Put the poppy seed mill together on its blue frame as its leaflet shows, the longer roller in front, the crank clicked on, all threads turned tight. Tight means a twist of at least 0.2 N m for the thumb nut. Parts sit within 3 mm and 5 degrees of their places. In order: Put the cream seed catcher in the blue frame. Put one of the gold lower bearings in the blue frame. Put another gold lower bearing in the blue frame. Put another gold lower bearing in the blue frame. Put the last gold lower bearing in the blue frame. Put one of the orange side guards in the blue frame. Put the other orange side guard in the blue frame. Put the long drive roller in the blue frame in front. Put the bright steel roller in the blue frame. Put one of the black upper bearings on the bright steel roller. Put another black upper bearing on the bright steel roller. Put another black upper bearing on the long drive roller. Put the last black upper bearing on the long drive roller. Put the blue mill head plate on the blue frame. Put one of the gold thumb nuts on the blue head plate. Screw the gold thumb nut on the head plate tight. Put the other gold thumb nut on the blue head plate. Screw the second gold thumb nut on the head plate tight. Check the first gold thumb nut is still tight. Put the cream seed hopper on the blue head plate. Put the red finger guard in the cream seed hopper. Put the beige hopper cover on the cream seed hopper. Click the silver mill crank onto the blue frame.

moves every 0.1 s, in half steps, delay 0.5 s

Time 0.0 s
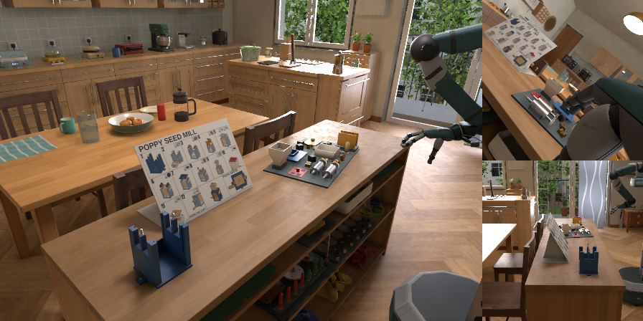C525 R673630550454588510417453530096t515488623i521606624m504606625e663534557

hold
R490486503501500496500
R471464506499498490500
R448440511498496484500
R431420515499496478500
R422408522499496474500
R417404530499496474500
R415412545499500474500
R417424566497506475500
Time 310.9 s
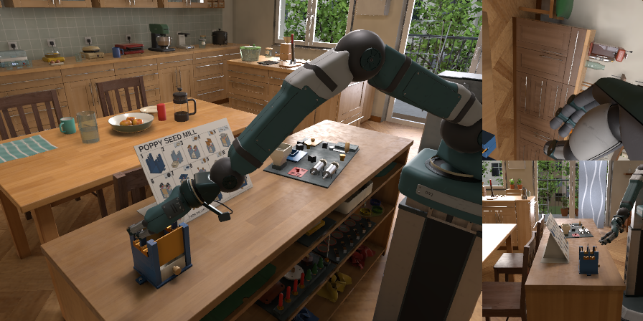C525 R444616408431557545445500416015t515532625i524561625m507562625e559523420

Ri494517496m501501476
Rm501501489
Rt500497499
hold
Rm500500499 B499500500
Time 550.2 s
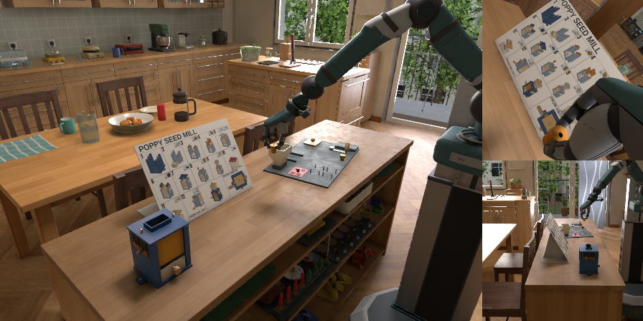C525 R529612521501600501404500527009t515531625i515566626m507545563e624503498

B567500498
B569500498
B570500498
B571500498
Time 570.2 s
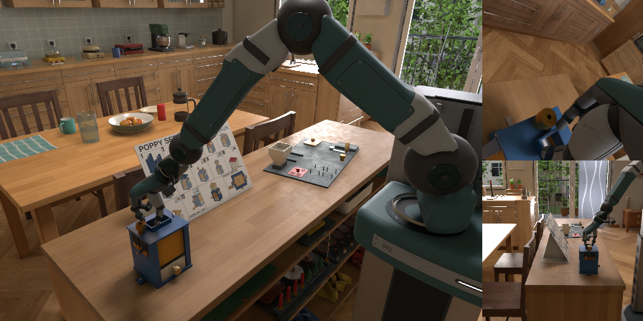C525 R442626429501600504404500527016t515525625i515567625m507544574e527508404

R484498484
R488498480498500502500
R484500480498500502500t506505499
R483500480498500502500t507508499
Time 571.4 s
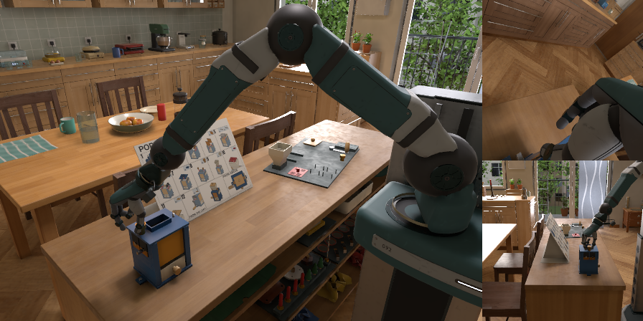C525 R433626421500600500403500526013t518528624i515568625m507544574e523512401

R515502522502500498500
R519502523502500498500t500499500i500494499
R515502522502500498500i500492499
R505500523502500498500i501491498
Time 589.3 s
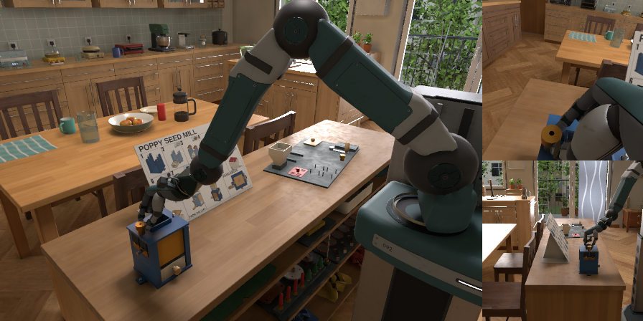C525 R439627427456584469442500582004t508534622i516560625m507545562e526510405

R500500502t511491502m500500506
R502496502t505498501m499500506
R502478502t501502501m499499505
R500460500i499499500m500499504
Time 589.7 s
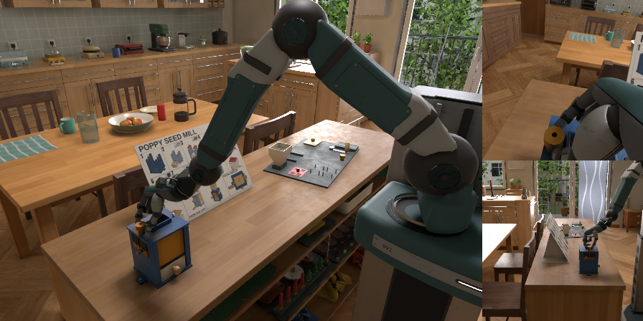C525 R438627426455584469442499582012t504529622i517566626m507545562e526510405

R500454500m500500502
R500462498
R500478500m500500501
R500492500
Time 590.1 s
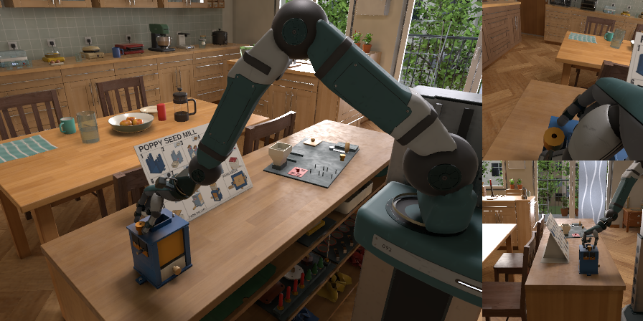C525 R438626426455584469443499582025t515519624i516573626m506544571e526510405

R498498498
hold
hold
hold
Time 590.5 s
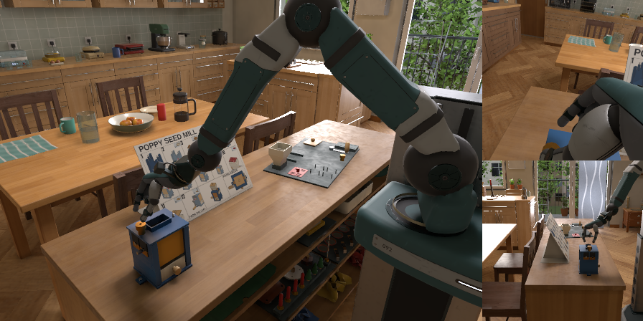C525 R438617426455584469443499582022t515521625i515572626m506544574e530505403

R498504498507490493500t500502500i500498500
R496508497516480484500
R494508497518476482500
R495508495520474483500
R495508495521472481500
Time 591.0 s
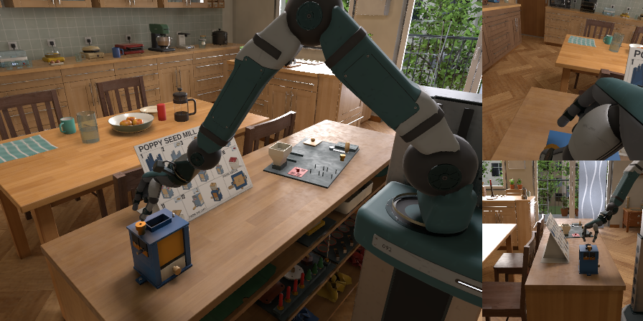C525 R438617426455584469442499582022t515521625i515572626m506543574e531504403

R493510495519472480500
R493514495518472482500
R495520495516474484500
R496526497509484491500
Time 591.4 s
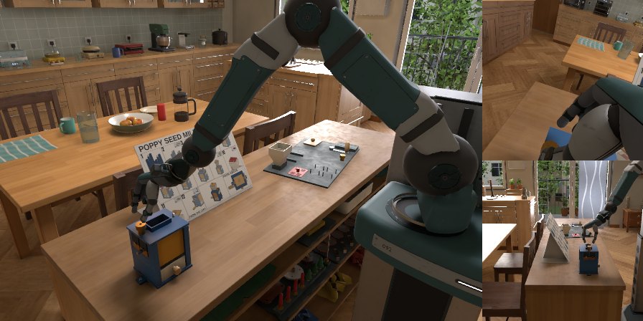C525 R438618426466590473433498574019t515523625i515571626m506543574e530505403

R500530500503494496500
R500520500
R500506500500500500500
hold
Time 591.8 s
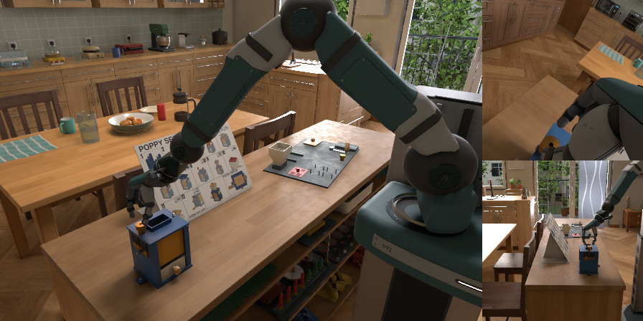C525 R437621425485597482418498558019t515523625i515571626m506543574e528507403

hold
hold
hold
Rt500506500i500494500
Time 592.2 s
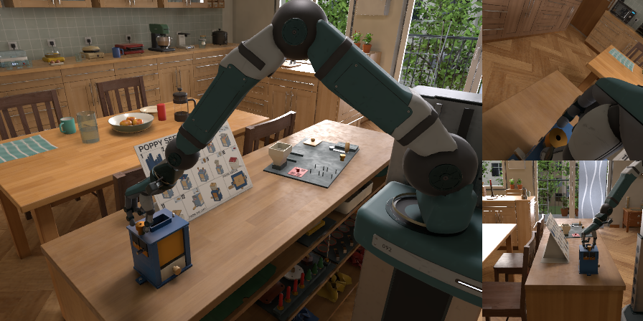C525 R437627425491598485414500551019t515523625i515571626m506543574e525510403

hold
Rt500503500i500493500
R500500500t500501499i500493499
Ri501493500
Rt500503499i500498500
Rt501518495i502486495m500500499
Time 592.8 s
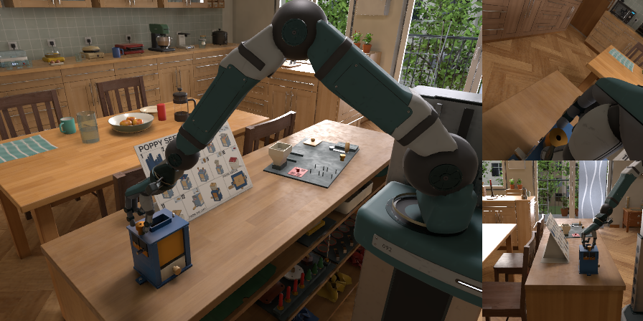C525 R437626425491598485414500551016t515525625i515568626m506543574e525510403

Rt503532489i505473487m500500497
Rt505541482i508464480
Rm500500497
Rt504540482m500500497
Rm500500497
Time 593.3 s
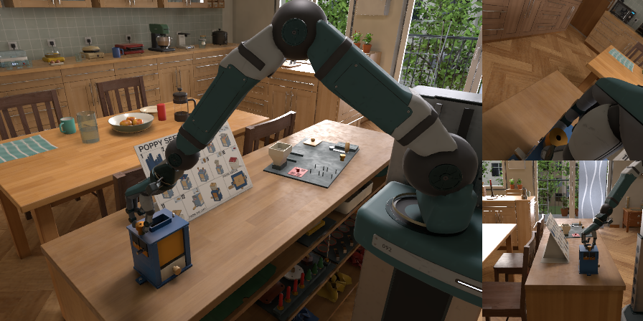C525 R437627425491598485414500551011t515526624i515561626m506543574e525510403

R500500500498504502500m500500497
R500500500491512507500
R502500500486522512500m500500497
R504502503480530516500
R506502503477534519500m500500497
R505502505475536523500
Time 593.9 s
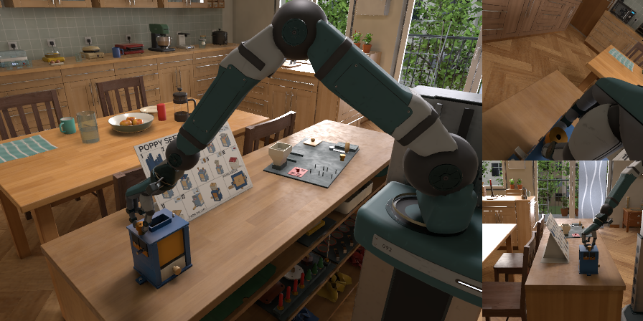C525 R437627425491598485414500551009t516528624i516560625m506544569e525510403

R507504505474534527500
R508506503476532531500t511539482m500501498
R508506503477530533500
R509508505477528537500
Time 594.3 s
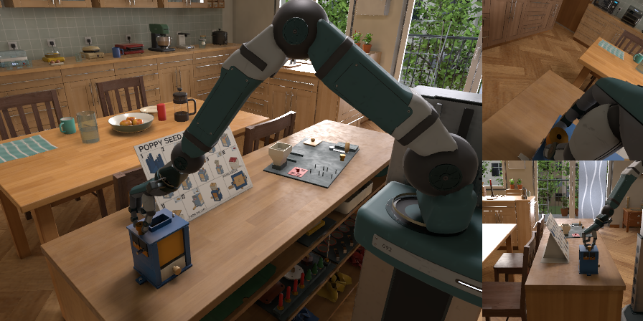C525 R437627425480595477423499564009t513528624i516560625m507544566e526510404

R507508505479524540500t514537483
R507510505481520538500
R505510505486516532500t516536484i507463479
R503508504488510527500
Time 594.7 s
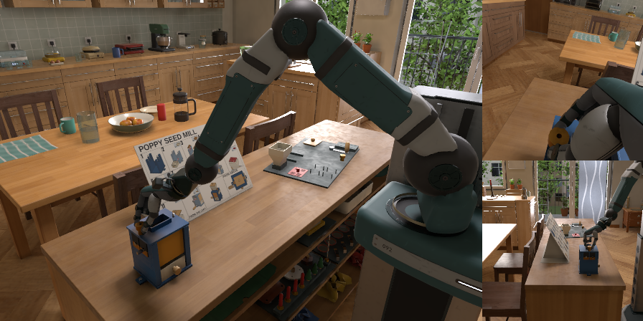C525 R437627425455583468442500582008t508530623i516560625m507544564e525511404

R501506506494506517500
Rt513534484i507461478
R511500506500502502500t506534484i507466481
R509500505
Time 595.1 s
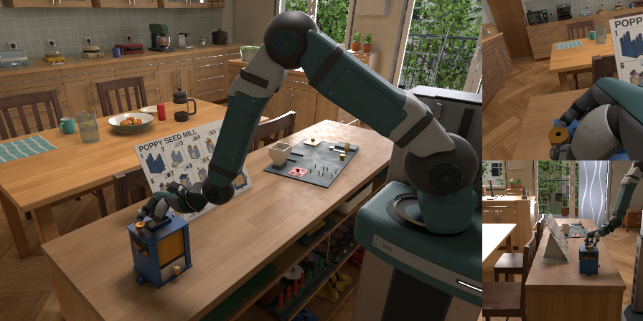C525 R438627425429562467458500591007t507531623i516562626m507545563e522516406

R509500505
Rt502519494i503482493
Rt500501500i501500500
Rt500499500i500503500
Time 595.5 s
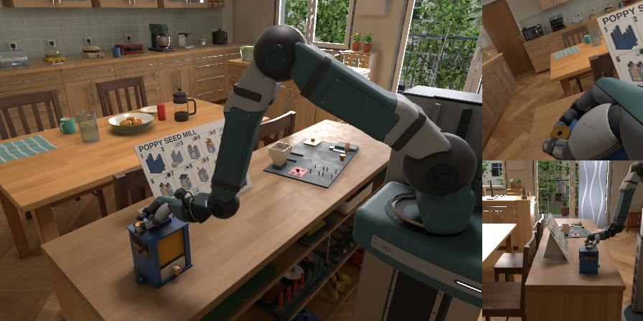C525 R437627425420550467462500593005t518532624i517559625m507545563e519520407

Rt500498499i500504500
Rt499492499i500510500m500500502
Rt497493499i499511500m500497504
R500500498t496494500m500499508
